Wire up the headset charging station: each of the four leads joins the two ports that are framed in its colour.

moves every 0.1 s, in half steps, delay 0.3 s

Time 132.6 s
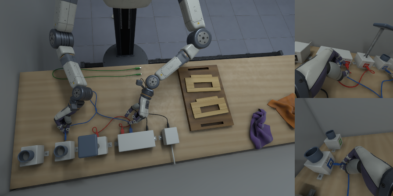C572 R421719271506563423400501492000t514541625i516553626m507544575r490541566l479539560e409690385 L500705286428556459462518591012t516472624i515434625m506456574r490460566l478461560e583664382

Rt501509497i501491497m500500497r500500497l500500497
R499496508 L493498505
R497490518500498500500m500500497r500500497 L486496510498504498500
R499482538500490500500m500500497r500500497l501501498 L475492518496508497500
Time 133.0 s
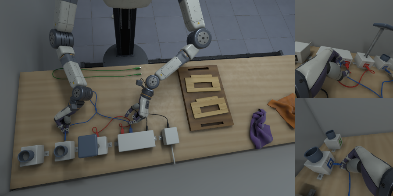C572 R421719271506563423400501492000t515541626i517553626m507544574r490541566l478539559e409690385 L500705286428556459462518591012t516472624i515434625m506456574r490460566l478461560e583664382

R505474554500480500500m500500497 L468490523495510495500
R512476559500466500500 L463490528492510497500
R517478552500456500500e418486555 L461488528493512495500
R523484545500450500500i502491497m500500499r499501499e415474548 L463490528492512497500
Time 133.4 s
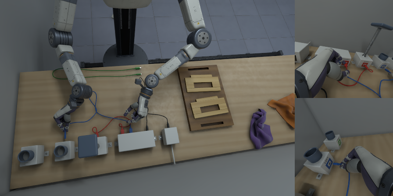C572 R421717274508563423400501490000t515542625i516552626m507544570r490541562l478539556e406691388 L498705288427556460464520591012t516472624i515434625m506456574r490460566l478461560e583663382

R524486539500448500500i501492498e418464541 L463486526493512495500
R524490537500448500500e425460536 L463490528494512497500
R524488535500450500500e430454531 L463488526493512495500
R524488535500450500500i502492497 L463490526493512495500
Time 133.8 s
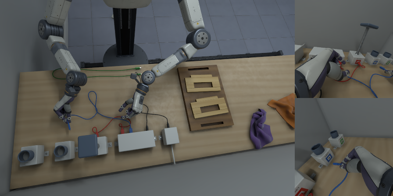C572 R424713284526563427406500466000t515542625i516552626m507544569r490541561l479540555e392689398 L490703293426556463472525593012t516472624i515434625m506456574r490460566l478461560e583664382

R523486532500450500500i501493498 L463490526493512495500e491494492
R523490530500450498500i501492497l500500499 L461488526494512497500e492492490
R525488531500448498500i501493498 L461488528494512497500
R525488531500448500500 L461488528492512497500
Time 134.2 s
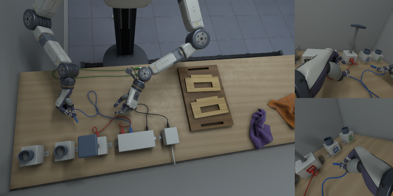C572 R430711291549563440422500437000t515541626i517551626m507544568r490541560l479540555e379681404 L483701298425557466480530593012t516472624i515434625m506456574r490460566l478461560e581664382

R525486531500448500500t501511497i502492497m500500499 L463488526493512495500
R527488531500450500500t501512497i501491497r500500499 L465490526493512495500
R527488531500450500500t501513496i501490496m500500498r500501498l500501499 L463490526495510495500
R525488529502454500500m500500497l500501498 L463490526494510497500
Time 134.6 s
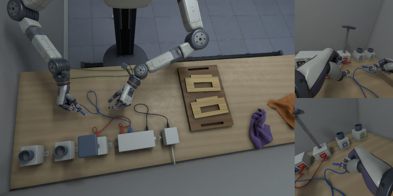C572 R436709298566563459447500415000t515541626i517551626m507544568r490541560l478540554e368670405 L476699303424558469488534593012t516472624i515434625m506456574r490460566l478461560e580663380

R522488526502460500500t501514496i502488496r500501498 L466490523494510497500e488492490
R517492521500470500500m500501498 L477492518494508497500
R510494514500480500500t502513496l501500499e497442471 L483494513496506497500
R505498507500490500500t502512496i502488496 L490496508
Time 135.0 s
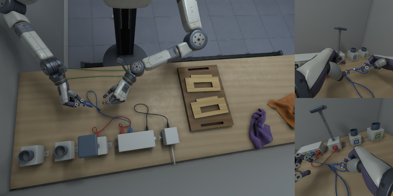C572 R442706306576563485480501402000t514543625i516552626m507544565r490542558l478541553e362651399 L468696309424559472496539592012t516472624i515434625m506456574r490460566l478461560e577663379

R502498502t501509497i501491497m500500501l501500500
Rm500499502r500500501l500499501
Rm500499503r500499502l500499502
hold
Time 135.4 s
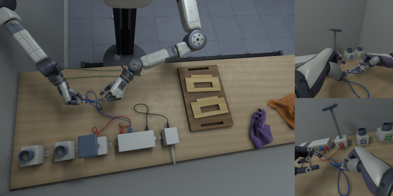C572 R443705308577563493491500400000t514542626i516552626m507545564r490542557l478541552e361644396 L465695311424559474500541591012t516472624i515434625m506456574r490460566l478461560e576661378

Rm500500502r500499502
Rl501500501
R502500500
hold
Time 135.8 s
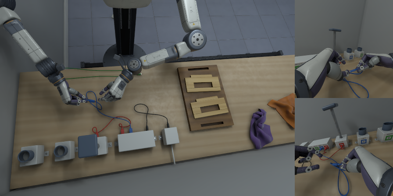C572 R443705308577563494492500400000t514541626i517551626m507544567r490541559l478540554e361644395 L465695312424559474500541591012t516472624i515434625m506456574r490460566l478461560e576661378

R502500500
hold
hold
L492508501492498499500
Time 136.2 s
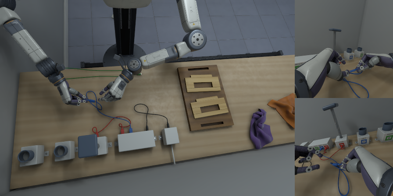C572 R444705308577564494492500400000t514541626i517551626m507544568r490541560l479540554e361644395 L465695312424559474500541591012t516472624i515434625m506456574r490460566l478461560e576661378

L482518501482494497500
L469530503474490496500
L464534498470488495500
L458538495474490498500e440560520
L459534489480494499500e441544514
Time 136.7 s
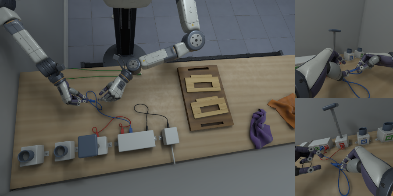C572 R444705308577564494492500400000t514541626i517551626m507544568r490541560l479540554e361644395 L463697311425558468499547588012t516472624i515434625m506456574r490460566l478461560e572668380

L469524489490496498500
L479516490496498499500
hold
hold
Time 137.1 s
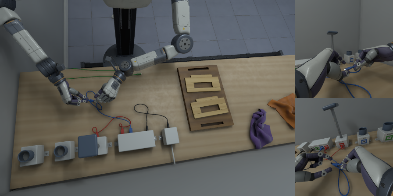C572 R444705308577563494492501400000t514541626i517551626m507544568r490541560l479540554e361644395 L456704310428554456495560580012t516472624i515434625m506456574r490460566l478461560e562677383

hold
hold
Lt499495500i500504500
hold
Li500505500
